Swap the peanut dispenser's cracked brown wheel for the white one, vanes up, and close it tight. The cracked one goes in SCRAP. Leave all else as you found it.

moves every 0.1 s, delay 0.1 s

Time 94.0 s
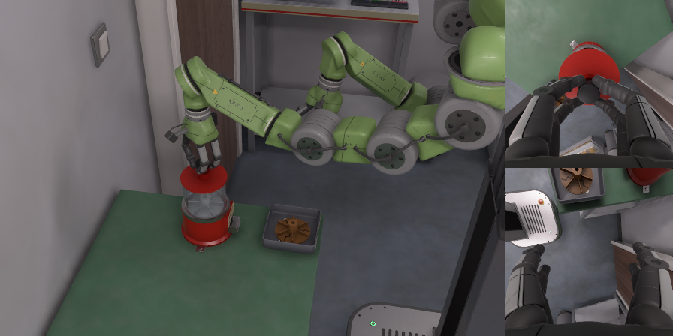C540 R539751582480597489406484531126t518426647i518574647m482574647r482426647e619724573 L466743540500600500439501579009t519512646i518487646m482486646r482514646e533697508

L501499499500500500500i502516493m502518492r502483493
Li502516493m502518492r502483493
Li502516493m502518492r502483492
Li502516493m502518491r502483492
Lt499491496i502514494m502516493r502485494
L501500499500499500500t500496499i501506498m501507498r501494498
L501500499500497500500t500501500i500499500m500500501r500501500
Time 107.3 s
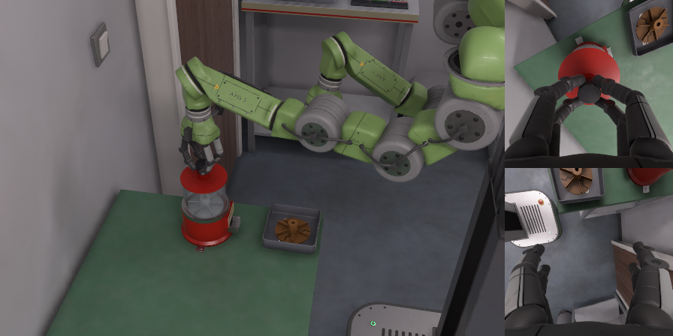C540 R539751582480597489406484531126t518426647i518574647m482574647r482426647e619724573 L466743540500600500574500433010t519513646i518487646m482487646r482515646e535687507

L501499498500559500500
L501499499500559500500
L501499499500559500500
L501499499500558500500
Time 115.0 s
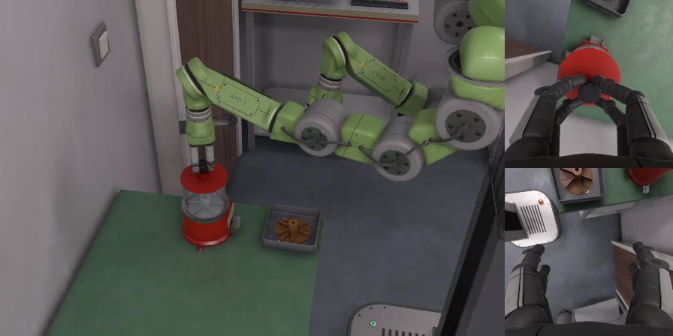C540 R539751582480597489406484531126t518426647i518574647m482574647r482426647e619724573 L466743540500600500492500400007t519512645i518488646m482487645r482515646e535691507

L500498499500556500500
L500498499500546500500
L500498499500535500500
L500498499500531500500
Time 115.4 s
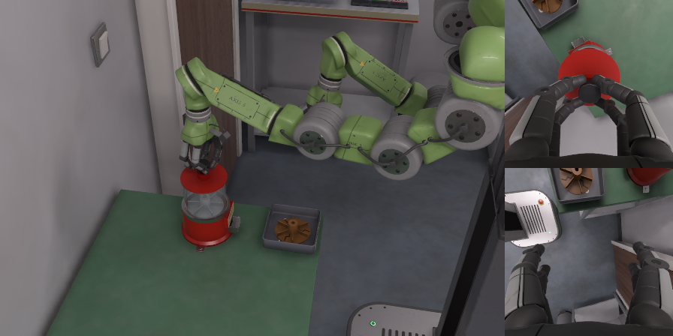C540 R539751582480597489406484531126t518426647i518574647m482574647r482426647e619724573 L466743540500600500430500429007t520511645i518488646m482488645r482515646e535693507

L500498499500530500500
L499498499500530500500
L499498499500530501500
L500498499501530501500
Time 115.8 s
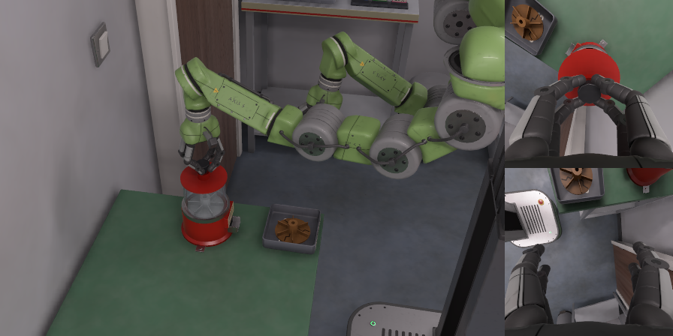C540 R539751582480597489406484531126t518426647i518574647m482574647r482426647e619724573 L466743540501600500408500461007t520510644i518487646m482488645r482514646e534694508

L500498499500529500500
L499498499500523500500
L499498499500515500500
L500498499500511500500
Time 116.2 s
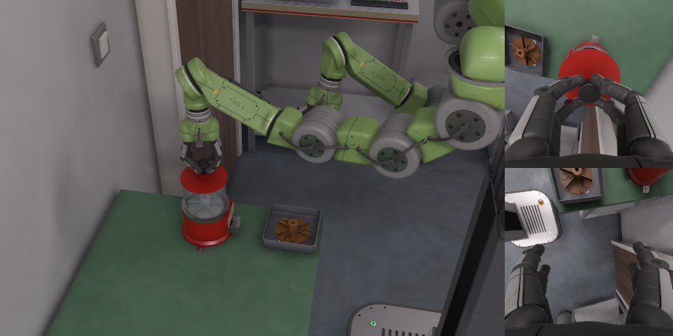C540 R539751582480597489406484531126t518426647i518574647m482574647r482426647e619724573 L466744540501600500400501497006t521509644i518487646m482489645r482514646e534695508

L500498499500511501500
L499498499500511501500
L499498499500510500500
L499498499501507500500
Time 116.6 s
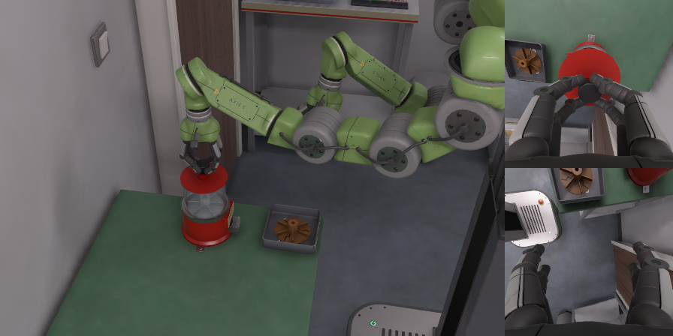C540 R539751582480597489406484531126t518426647i518574647m482574647r482426647e619724573 L466744540501600499401501513005t522508644i518487646m482491644r482513645e534695508

hold
hold
L500500499500500500500
hold
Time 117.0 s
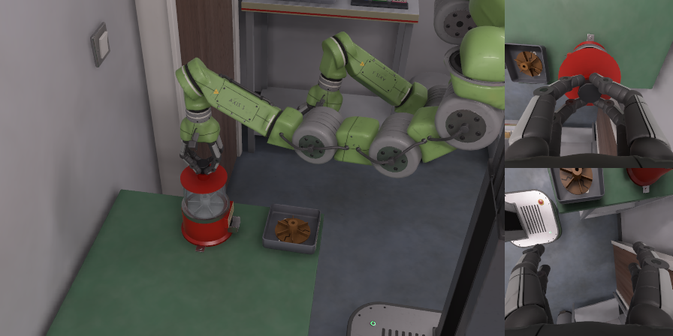C540 R539751582480597489406484531126t518426647i518574647m482574647r482426647e619724574 L466744540501600500401501514005t522507644i518487646m482492644r482513645e534695508

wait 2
L499499499t497491495m500518491r500476489
L499498499500500501500t497501501i500512496m500506498r500489497
L499498499500499501500t497530509i500477507m500471508r500524507
L499498499500498500500t498558506i500448503m500446505r500555503
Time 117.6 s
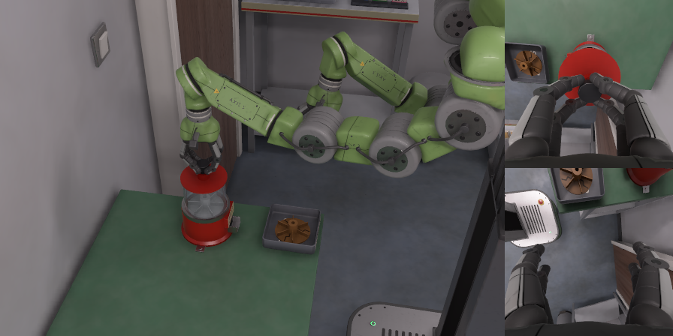C540 R539751582480597489406484531126t518426647i518574647m482574647r482426647e619724573 L466743540500600499401500513008t523509645i518485647m482491645r482514646e534695508

L499500498500498500500t499558500i500441498m500437499r500557499
L500499499501497500500t498536494i500460494m500458494r500539494
L502499499501497500500i500483495m500481495
L503496499500497500500r500506498
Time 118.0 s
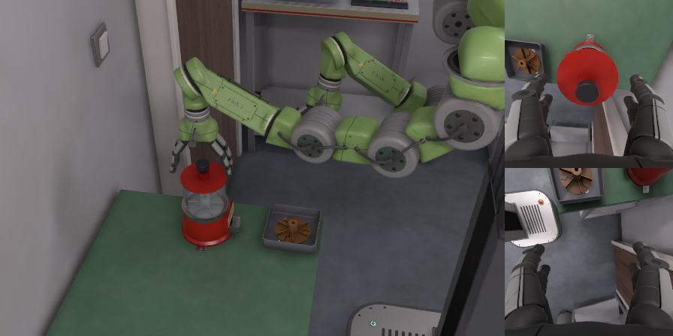C540 R538751582480597489406484531126t518426647i518574647m482574647r482426647e619724573 L465743540500600500400500509126t519573647i518427647m482427647r482572647e534695508

L503486499500497501500
L503475498501494502500
L510470494504480506500
L519470490508463511500
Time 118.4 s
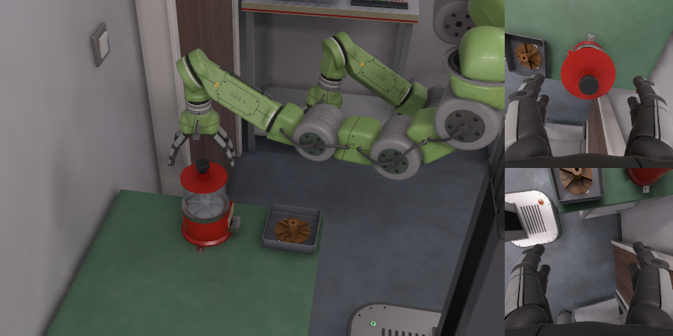C540 R538751582480597489406484531126t518426647i518574647m482574647r482426647e619724573 L466736540497600501400497499126t519574647i518426647m482426647r482574647e535693507

L526477487513453512500
L529485485517450511500
L532492483519452509500
L533495483520457507500
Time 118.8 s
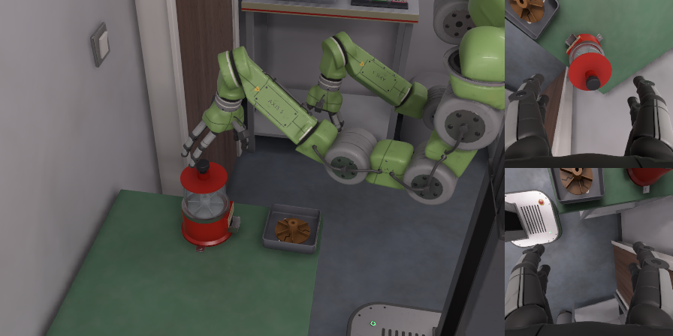C540 R539751582480597489406484531126t518426647i518574647m482574647r482426647e619724573 L477727535474596512426488434126t519574647i518426647m482426647r482574647e551703500

L530496486516470504500
L524498488509484502500
L513500493504493500500
L505500498
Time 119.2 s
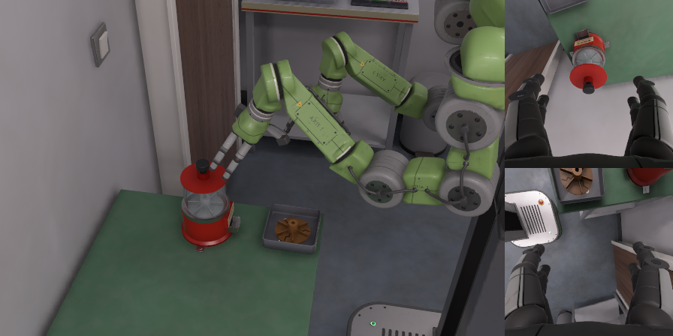C540 R539751582480597489406484531126t518426647i518574647m482574647r482426647e619724574 L488726529462590518456500410126t519574647i518426647m482426647r482574647e569712491

L501500500
hold
hold
hold
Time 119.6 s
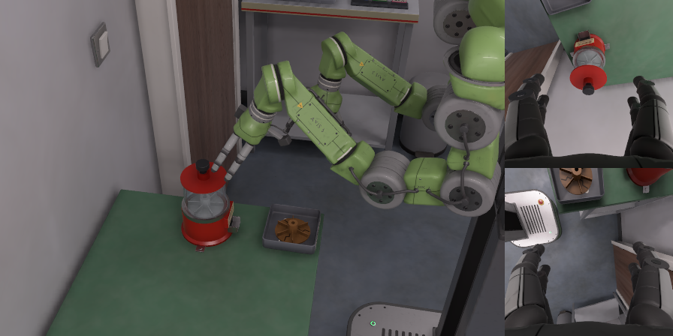C540 R538751582480597489406484531126t518426647i518574647m482574647r482426647e619724574 L488726529462591518457501410126t519574647i518426647m482426647r482574647e570712491

hold
L502500499
hold
hold
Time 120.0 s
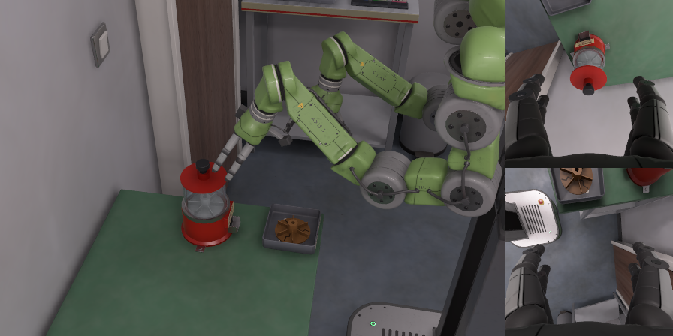C540 R539751582480597489406484531126t518426647i518574647m482574647r482426647e619724573 L488726529462591518457500410126t519574647i518426647m482426647r482574647e570712491

hold
hold
hold
hold
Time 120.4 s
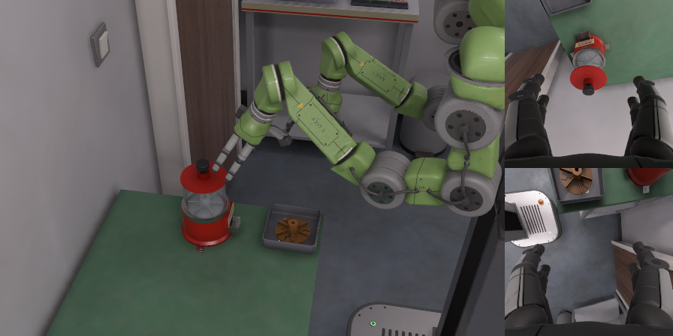C540 R539751582480597489406484531126t518426647i518574647m482574647r482426647e619724573 L488726529462591518457500410126t519574647i518426647m482426647r482574647e570712491

hold
hold
hold
hold
